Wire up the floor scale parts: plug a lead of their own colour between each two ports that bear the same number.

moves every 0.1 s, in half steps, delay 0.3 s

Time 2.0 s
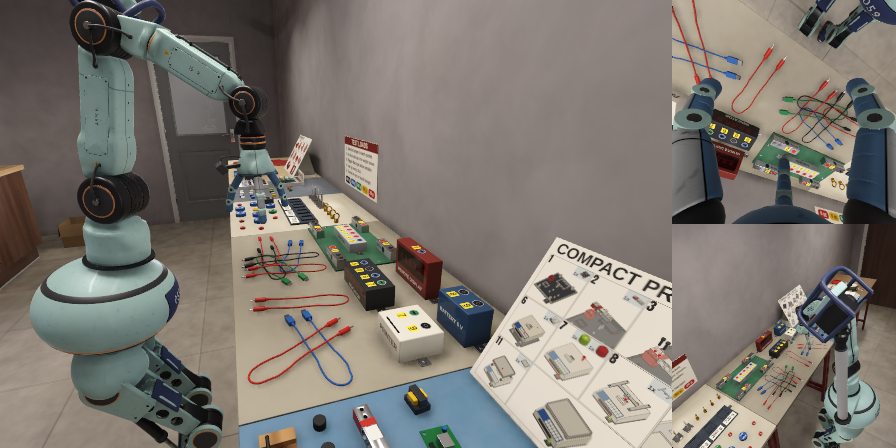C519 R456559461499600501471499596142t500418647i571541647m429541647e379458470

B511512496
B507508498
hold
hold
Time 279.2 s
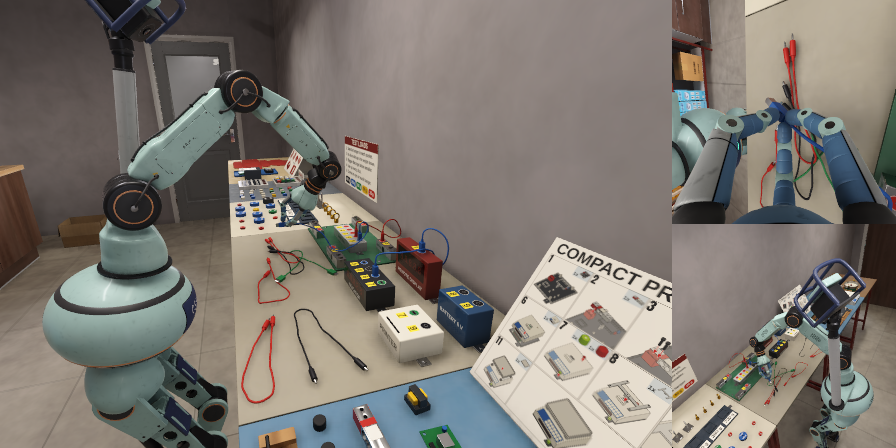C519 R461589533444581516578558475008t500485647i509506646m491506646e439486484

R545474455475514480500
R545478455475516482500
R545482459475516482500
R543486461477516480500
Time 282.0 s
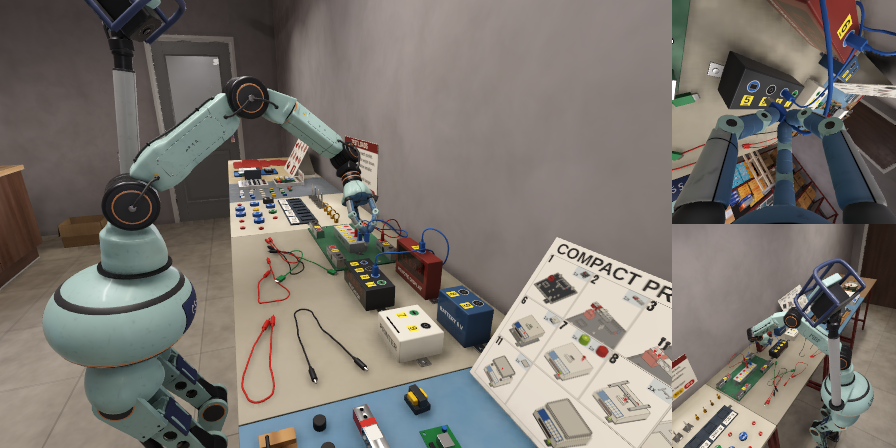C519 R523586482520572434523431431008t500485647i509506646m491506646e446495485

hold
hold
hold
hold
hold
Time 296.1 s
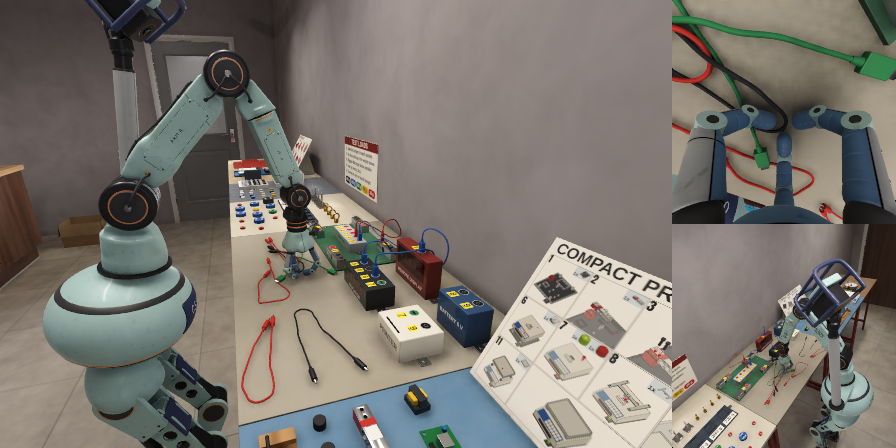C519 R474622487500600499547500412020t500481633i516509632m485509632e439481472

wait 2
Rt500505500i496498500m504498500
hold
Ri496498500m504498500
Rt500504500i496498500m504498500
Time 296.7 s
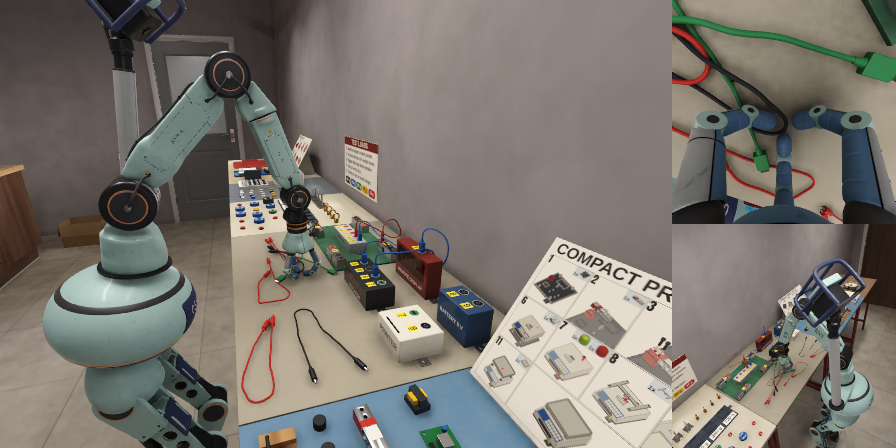C519 R474622487500600500547500412018t500483632i515509632m485509632e439481472

Ri496498500m504498500
Rt500504500i496498500m504498500
Rt500504500i496497500m504497500
Rt500504500i496497500
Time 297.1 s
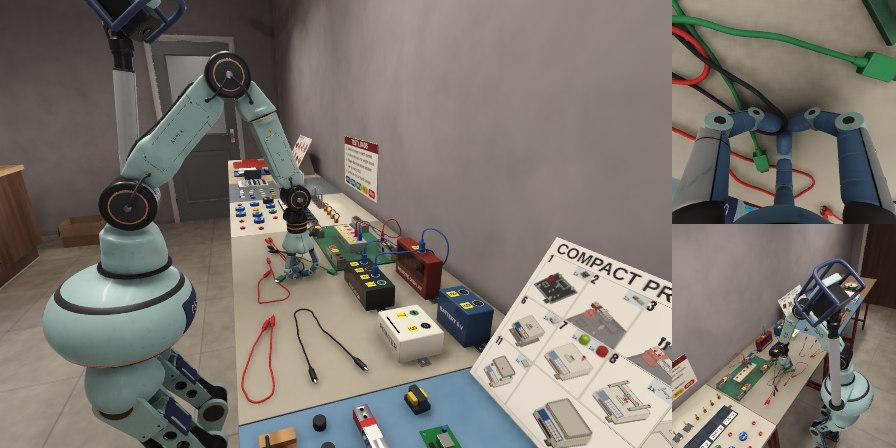C519 R474622487500600500547500412007t500489632i510506632m490506632e439481472

Rt500504500i496497500m504497500
Rt500500499i498498500m500499500
Rt500504497i495497496m505497496
Rt500508494i489494491m511493491
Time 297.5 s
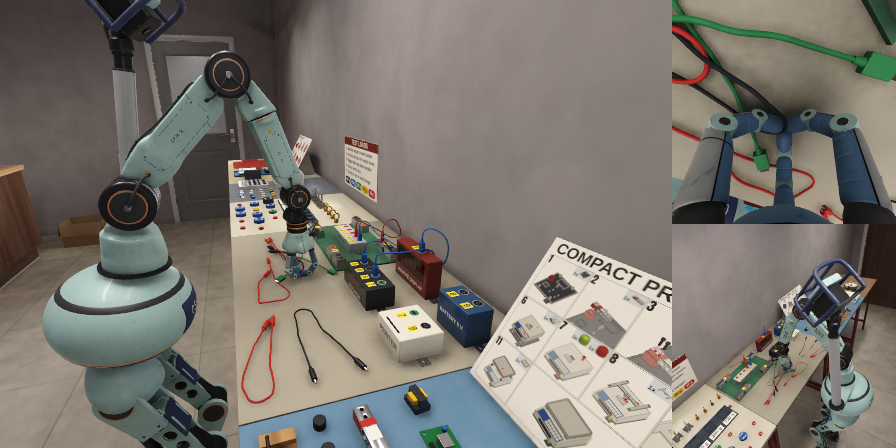C519 R474622487500600499547499412002t500491633i508505633m491505633e438481472

Rt500512492i485491487m516491487
hold
Ri486492489
Rm512492490
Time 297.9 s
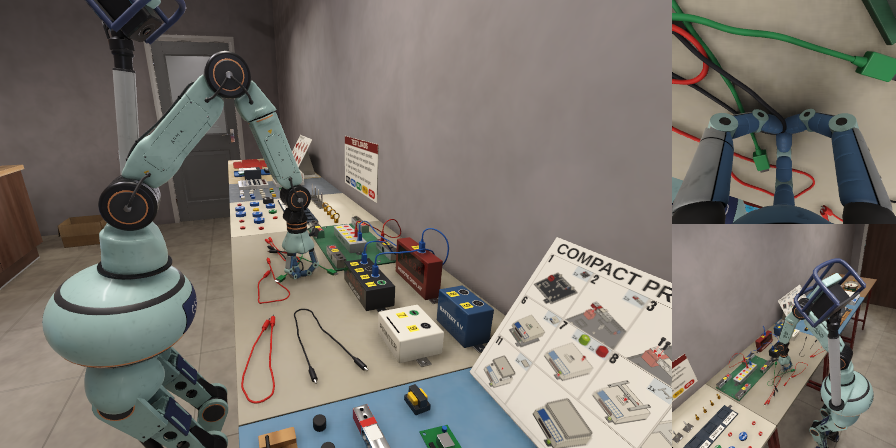C519 R474622487500600499547499412000t500492632i507504632m492505632e439481472

hold
hold
R500494500
R500486500
R500480500
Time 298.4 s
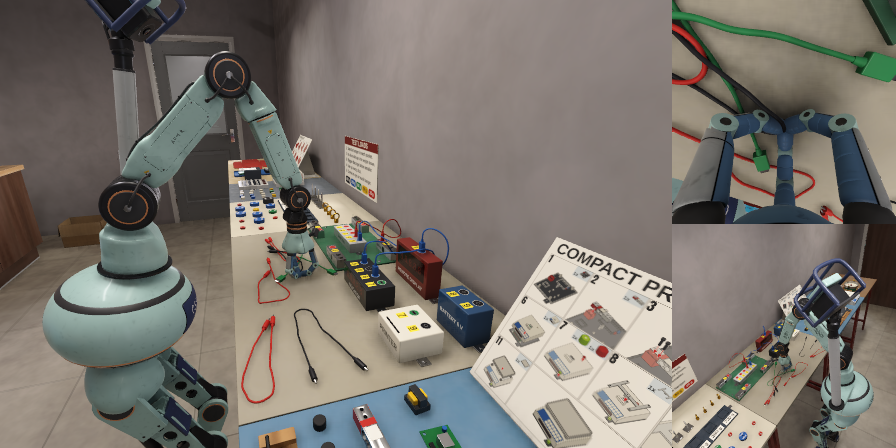C519 R474622487500600500547500412000t500492632i507504632m495504631e439481472

R500472500
R500448502
R500420504
R499406508
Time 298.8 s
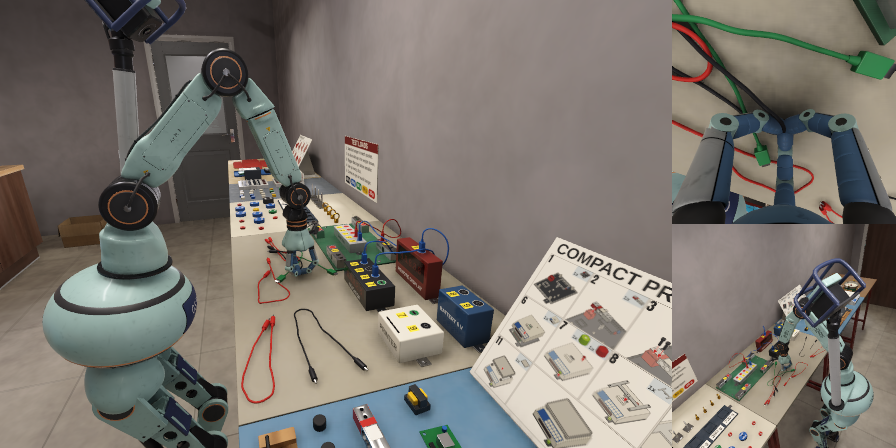C519 R474619487500600500547500412000t500492632i507504632m495504631e436478471

R499406510
R501406512
R501406512
R499406512
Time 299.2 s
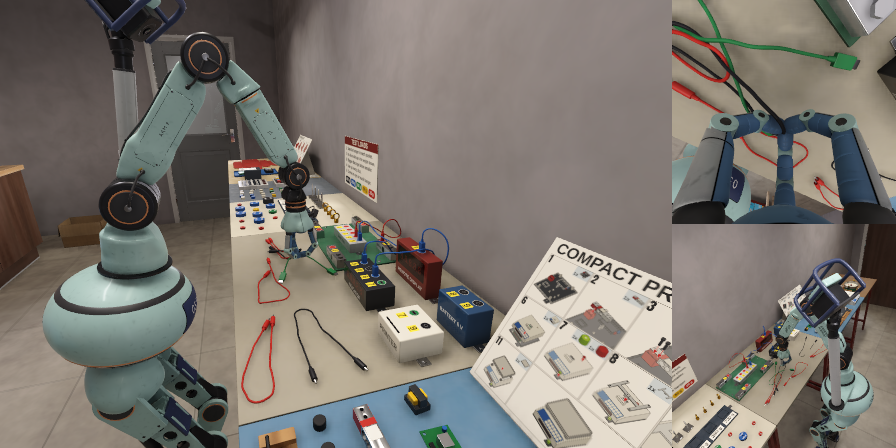C519 R473601488500600500547500412000t500492632i507504632m495504631e422469466

R499406514
R499406516
R499408516
R501408514
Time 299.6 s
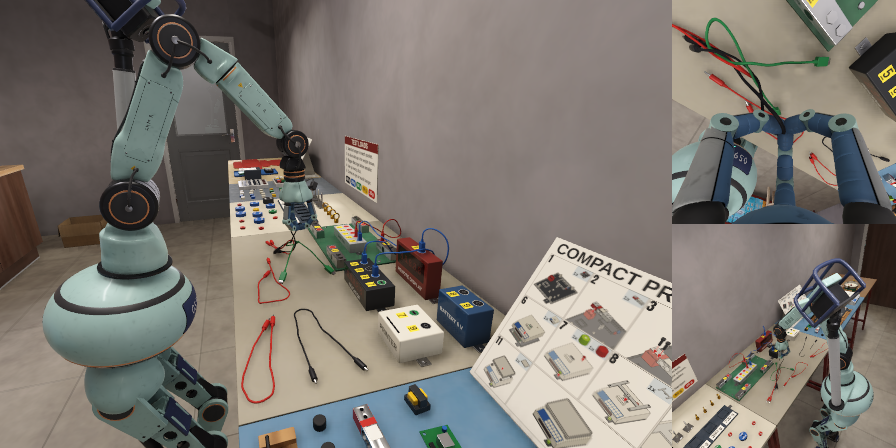C519 R473580491500600500547500412000t500492632i507504632m495504631e410463461

R501408514
R499418516
R499432514
R501450508
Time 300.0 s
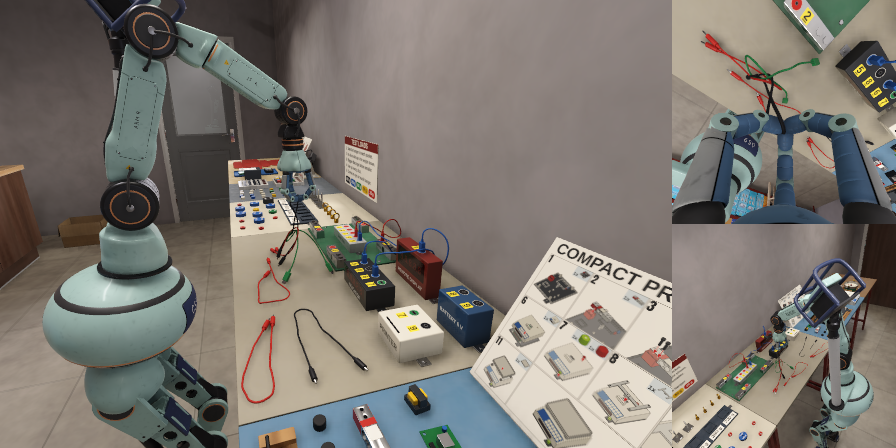C519 R473559494500600500547500412000t500492632i507504632m496504631e402460458

R502468502
R500484500
hold
hold
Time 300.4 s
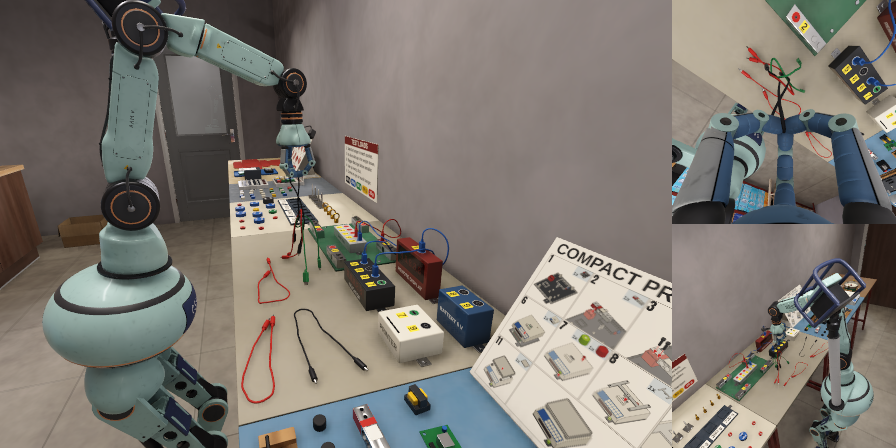C519 R473545497500600500547500412000t500492632i507504632m496504631e399459457

hold
hold
hold
hold
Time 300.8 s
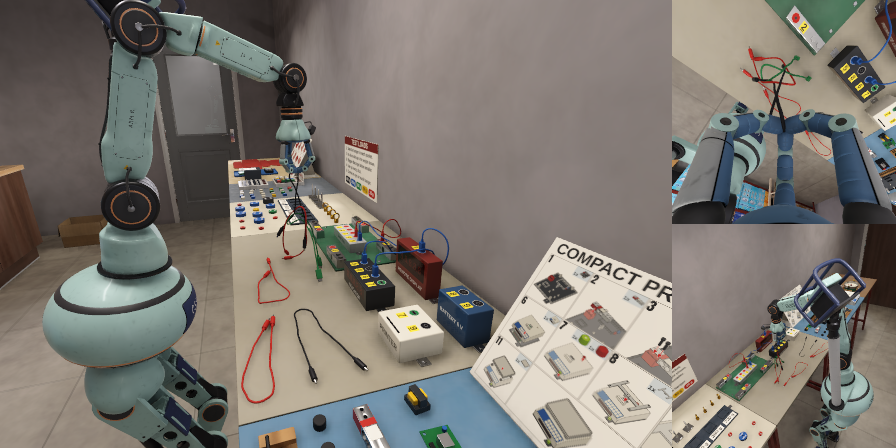C519 R473544496500600500547500412000t500492632i507504632m496504631e399459457

hold
hold
hold
R494494522
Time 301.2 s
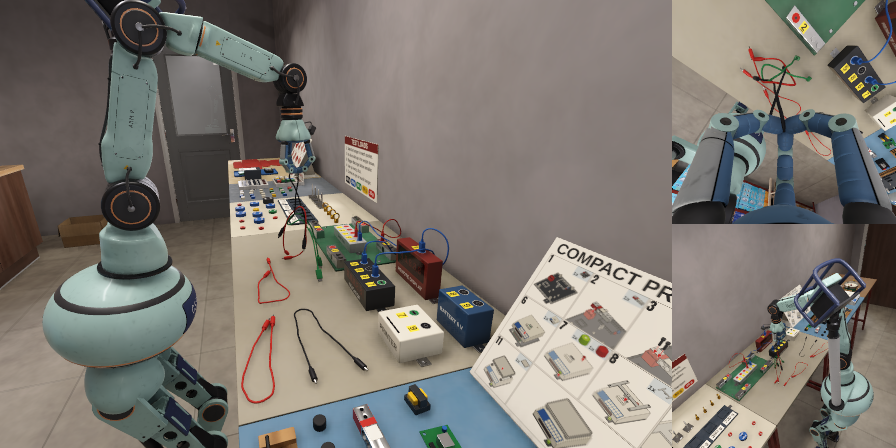C519 R473544496500600500547500412000t500492632i507504632m496504631e399459457

R489484543
R486448551
R487432545
R492522528
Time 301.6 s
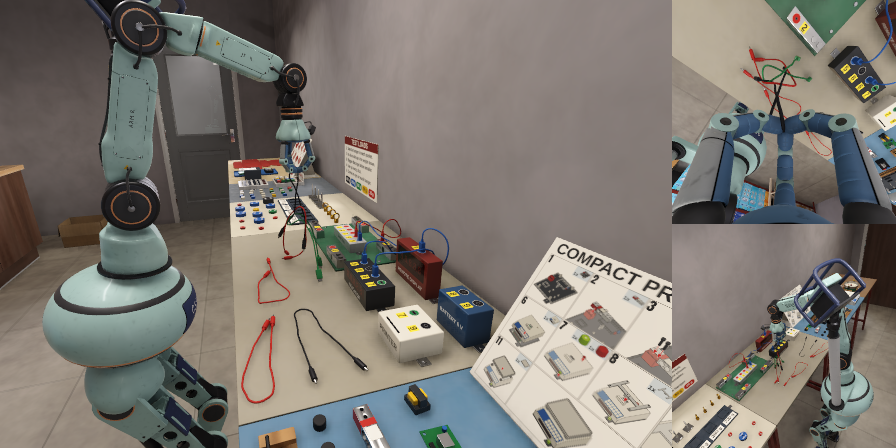C519 R472543500500600500547500412000t500492632i507504632m496504631e399459458

R497606510
R502522500
R502410498
R496480498
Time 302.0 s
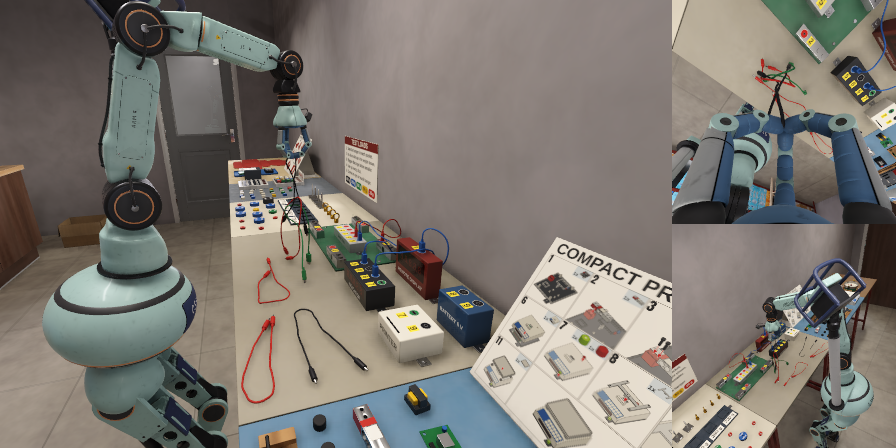C519 R469543507500600499547500412000t500492632i507504632m496504631e401460460

R498594498
R502550500
R502448500
hold
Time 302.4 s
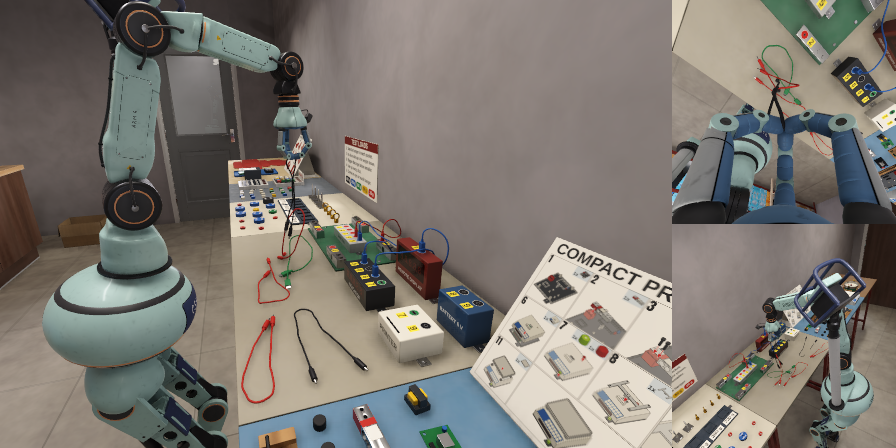C519 R469543507500600500547500412000t500492632i507504632m496504631e401460460

R496496498
R502516502
hold
hold
